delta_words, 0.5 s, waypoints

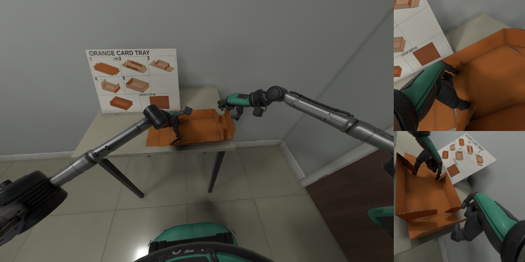R 144 416 459, -21 97 15, -79 -26 55, 27, tips 17 18 106, 16 76 107, 6 43 74, -10 41 66, -22 39 59. L -81 475 415, 23 97 3, 14 0 -99, 57, tips 14 2 124, 15 -95 126, 7 -45 64, -10 -43 57, -22 -41 52. Camera 491, 1 76 65, 100 -1 0

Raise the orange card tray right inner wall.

R left 63 up 11 near 9 tipaway 1 ccw 7 tipright 4 open 1t501499500i500500500m500500500r500500499l500500500 L down 9 near 1 tipnear 1 close 15t501491501i501506501m500500500r500500500l501501501
